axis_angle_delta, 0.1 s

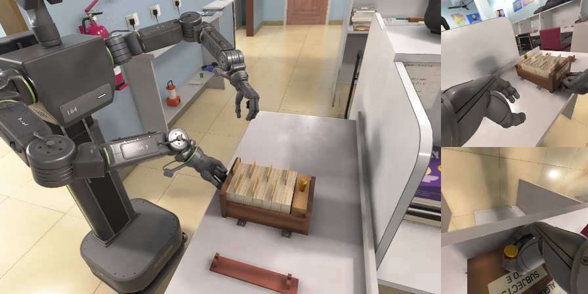R 637 17 29, 90 -23 -37, -10 71 -70, 28, tips 13 19 105, 20 59 105, 6 59 105, -8 35 47, -18 35 43. L 585 248 139, 2 -43 -90, -99 15 -9, 28, tips 12 -19 104, 20 -59 105, 5 -59 106, -8 -34 55, -17 -32 50. Base. Camera 962 -442 598, -46 66 -59, 85 52 -8

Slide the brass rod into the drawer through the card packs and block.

right position: -0.3 0.0 0.0; rotation: 0.24 -0.94 -0.25 4.1; gripper: 3.6; thumb: -0.1 -0.5 0.0; index: 0.0 0.3 0.0; middle: 0.0 0.4 0.0; ring: 0.0 -0.1 0.5; little: 0.0 -0.1 0.3
left position: 0.0 0.0 0.0; rotation: 0.79 -0.61 0.03 0.1; gripper: 2.8; thumb: 0.0 0.1 0.0; index: 0.0 0.0 0.0; middle: 0.0 0.0 0.0; ring: 0.0 0.0 0.0; little: -0.1 0.0 -0.1
base: 0.0 0.0 0.0
